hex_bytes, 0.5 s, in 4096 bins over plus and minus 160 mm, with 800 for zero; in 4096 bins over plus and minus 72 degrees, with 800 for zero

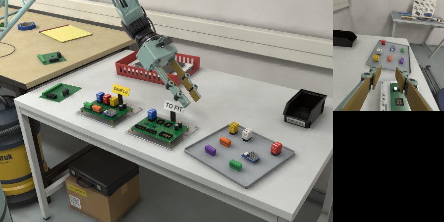R 65 620 1233, 56 64 -52, -68 0 -73, 49. Camera 753, -1 48 88, 100 3 0

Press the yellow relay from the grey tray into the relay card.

AB655CC677977FD84BB7E
